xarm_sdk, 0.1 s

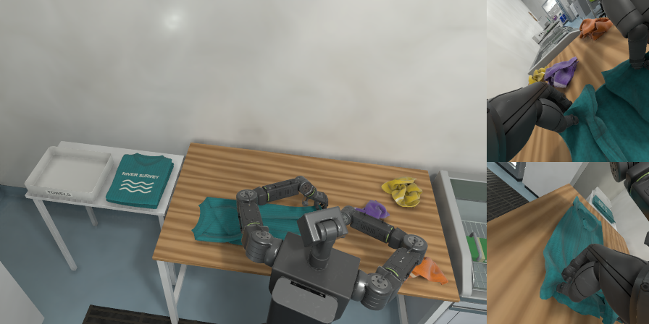R 434 21 73, 1 -8 -100, -13 99 -8, 2, tips 12 22 104, 17 37 104, 4 38 105, -11 39 103, -24 40 92. L 589 65 73, 4 -8 -100, -40 91 -8, 3, tips 15 -31 105, 20 -47 106, 5 -46 105, -10 -41 102, -23 -41 92. Base. Camera -693 -22 1651, 65 26 -72, 40 -92 3
right.set_servo_cartesian([433.8, 21.0, 72.6, -175.6, 0.2, -172.3])
right.set_gripper_position(24)
right.move_thumb(12.4, 22.4, 103.8)
right.move_index(17.3, 36.9, 103.5)
right.move_middle(4.3, 37.6, 104.9)
right.move_ring(-10.7, 38.8, 102.7)
right.move_little(-23.6, 40.1, 91.7)
left.set_servo_cartesian([589.2, 65.1, 73.2, -175.1, 0.2, -156.2])
left.set_gripper_position(29)
left.move_thumb(15.1, -31.3, 104.5)
left.move_index(20.1, -47.4, 105.7)
left.move_middle(4.8, -45.8, 105.2)
left.move_ring(-10.0, -40.6, 102.4)
left.move_little(-23.2, -41.4, 91.9)
base.move(0.0, 0.0, 0.0)

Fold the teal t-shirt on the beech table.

right.set_servo_cartesian([432.5, 25.2, 88.0, -174.4, -0.1, -172.3])
right.set_gripper_position(0)
right.move_thumb(16.2, 53.0, 90.7)
right.move_index(15.3, 22.1, 94.7)
right.move_middle(4.2, 29.4, 100.0)
right.move_ring(-10.5, 38.7, 102.5)
right.move_little(-23.5, 40.9, 91.6)
left.set_servo_cartesian([588.1, 69.5, 87.4, -174.1, 0.1, -156.3])
left.set_gripper_position(3)
left.move_thumb(16.8, -63.2, 87.6)
left.move_index(16.0, -29.3, 96.8)
left.move_middle(4.3, -35.9, 100.1)
left.move_ring(-9.3, -36.4, 100.4)
left.move_little(-23.1, -41.3, 91.9)
base.move(0.0, -0.1, 0.0)
